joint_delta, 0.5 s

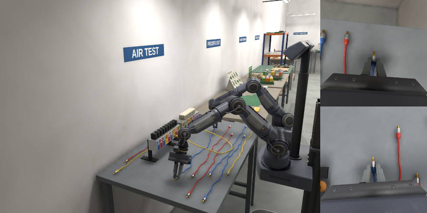R joints -41 52 -38 82 -17 62 105, 540 -172 42, 5 -42 -90, -99 -11 0, 13. L joints 12 40 -36 68 -17 51 62, 483 616 42, -1 42 -91, 100 1 0, 13. Torso joints 479. Base. Camera -42 1629 746, 50 -82 -27, -86 -51 -4

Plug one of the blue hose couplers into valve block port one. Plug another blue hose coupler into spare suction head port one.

R458443536473454529365487 L490415560523478493315487 B500500500
